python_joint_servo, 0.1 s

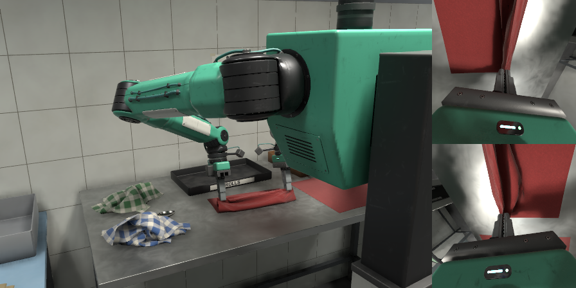R joints 69 42 -98 104 87 -77 -16, 451 -172 53, -32 6 -95, 93 -19 -32, 2. L joints 82 20 -114 89 98 -73 -35, 503 72 52, -30 7 -95, -93 20 31, 2. Torso joints 781. Base. Camera -508 642 567, 85 -46 -27, -48 -87 -3
right.servo_j([1.202, 0.729, -1.714, 1.821, 1.520, -1.352, -0.281])
right.gripper.move(0.002)
left.servo_j([1.426, 0.345, -1.985, 1.552, 1.712, -1.278, -0.615])
left.gripper.move(0.002)
torso.move(0.781)
base.move(0.000, 0.000, 0.000)

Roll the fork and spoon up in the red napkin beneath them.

right.servo_j([1.197, 0.709, -1.701, 1.748, 1.579, -1.378, -0.343])
right.gripper.move(0.004)
left.servo_j([1.407, 0.316, -1.968, 1.465, 1.762, -1.325, -0.680])
left.gripper.move(0.004)
